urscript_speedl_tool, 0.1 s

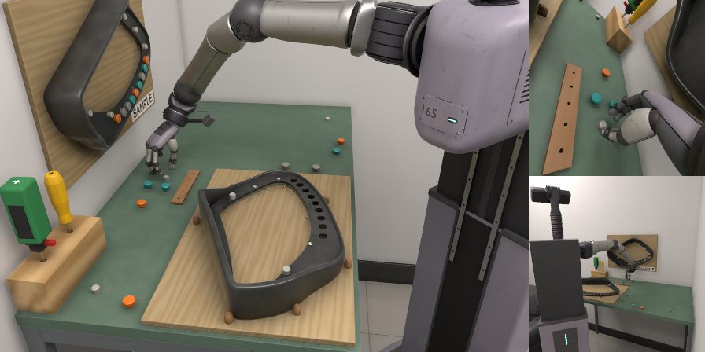R -257 548 1022, 0 100 0, -75 0 -67, 20, tips 13 23 105, 20 56 105, 5 56 105, -8 34 55. Base. Camera 583, -1 49 87, 100 1 0

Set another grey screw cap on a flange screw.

speedl(in_tool([0.002, -0.002, 0.055, 0.00, 0.00, 0.00]), a=5)
rq_move(190)
set_thumb([0.000, 0.000, 0.000])
set_index([0.000, 0.000, 0.000])
set_middle([0.000, 0.000, 0.000])
set_ring([0.000, 0.000, 0.000])
set_base([0.000, 0.000, 0.00])
